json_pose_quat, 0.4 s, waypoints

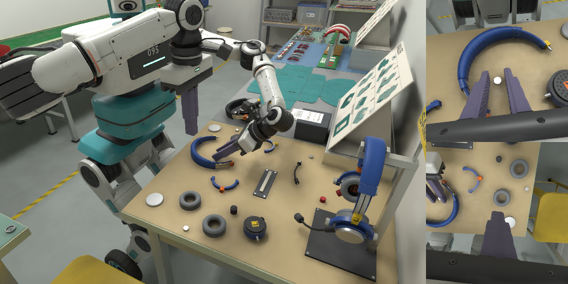R 400 -170 238, 0 0 -100, 0 -100 0, 0. L 358 32 19, -72 -9 -69, -12 99 0, 26. Base. Camera 746 -636 592, -43 71 -56, 86 52 -1
{"right": {"position": [0.400, -0.170, 0.238], "rotation": [0.000, 1.000, 0.002, 0.001], "gripper": 0.000}, "left": {"position": [0.358, 0.032, 0.019], "rotation": [0.396, 0.058, -0.916, 0.024], "gripper": 0.026}, "base": [0.000, 0.000, 0.000]}

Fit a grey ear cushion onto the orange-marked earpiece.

{"right": {"position": [0.400, -0.171, 0.239], "rotation": [0.002, 1.000, 0.002, -0.001]}, "left": {"position": [0.373, 0.026, 0.037], "rotation": [0.395, 0.058, -0.916, 0.024]}}
